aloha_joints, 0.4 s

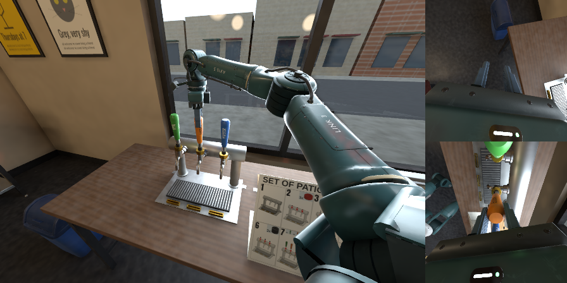R joints 113 28 -101 54 -74 102 -34, 583 -251 390, -1 0 -100, 86 -52 -1, 33. L joints 115 73 -95 108 -104 87 53, 499 402 386, 51 19 -84, 33 -94 -1, 32. Torso joints 413. Base. Head -29 30. Camera 108 -44 605, 75 -42 -51, -49 -87 0
[2.014, 1.269, -1.659, 1.885, -1.811, 1.514, 0.927, 0.29, 1.965, 0.495, -1.765, 0.942, -1.285, 1.781, -0.586, 0.30, 0.413, 0.000, 0.000, 0.000, -0.515, 0.531]

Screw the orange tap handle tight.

[2.014, 1.269, -1.659, 1.884, -1.812, 1.514, 0.927, 0.29, 1.981, 0.492, -1.801, 0.943, -1.261, 1.764, 0.267, 0.25, 0.413, 0.000, 0.000, 0.000, -0.514, 0.531]
